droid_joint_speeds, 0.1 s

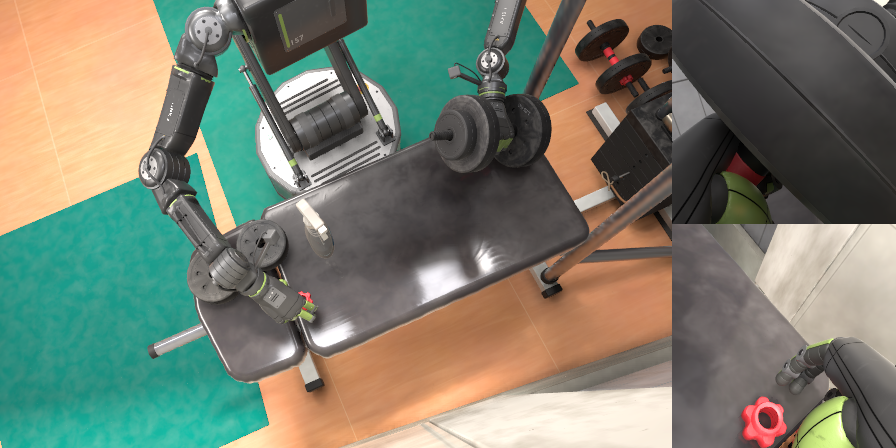R joints 54 50 -44 73 79 -63 -9, 596 -328 41, -6 16 -99, 93 36 0, 61, tips 15 9 124, 23 85 126, 6 85 125, -10 40 66, -21 39 60. L joints 63 71 -89 114 -37 -15 138, 520 191 90, 42 -57 -71, -82 11 -57, 20, tips 8 -3 125, 21 -38 69, 6 -39 69, -9 -27 67, -20 -30 66. Torso joints 215. Base. Camera 892 -251 1268, -32 6 -95, 47 88 -10

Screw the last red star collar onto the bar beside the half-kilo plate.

[-0.12, -0.09, -0.02, -0.11, -0.04, 0.16, -0.08, 0.36, 0.000, 0.000, 0.000, 0.000, 0.000, 0.000, 0.000, 0.000, 0.000, 0.000, 0.000, 0.000, 0.000, 0.000, 0.000, 0.00, 0.00, 0.00, 0.00, 0.00, 0.00, 0.00, 0.80, 0.000, 0.000, 0.000, 0.000, 0.000, 0.000, 0.000, 0.000, 0.000, 0.000, 0.000, 0.000, 0.000, 0.000, 0.000, 0.000, 0.000, 0.000, 0.00]
